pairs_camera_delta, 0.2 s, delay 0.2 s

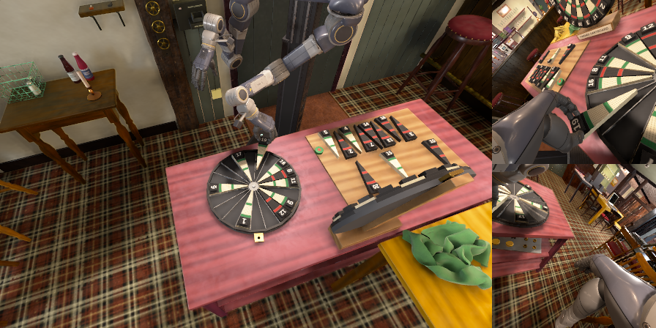R -175 -388 1141, 3 58 82, -50 72 -49, 96, tips 15 -12 123, 21 106 124, 4 106 125, -13 107 122, -28 104 102. L 79 -106 1062, 3 55 83, -97 -18 16, 26, tips 15 -25 124, 23 -66 126, 6 -66 125, -10 -43 56, -22 -41 51. Base. Camera 887, -3 -58 -82

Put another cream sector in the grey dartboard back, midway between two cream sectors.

L: position x=+1 y=+16 z=+11 rotation rx=+0.0 ry=+0.5 rz=-0.3 grip=-14 thumb thumb_x=+2 thumb_y=-22 thumb_z=-6 index index_x=-1 index_y=+12 index_z=-3 middle middle_x=+0 middle_y=+10 middle_z=-3 ring ring_x=+0 ring_y=+0 ring_z=-1 little little_x=+1 little_y=+1 little_z=+1 | base forward=+0 left=+0 turn_left=+0.0
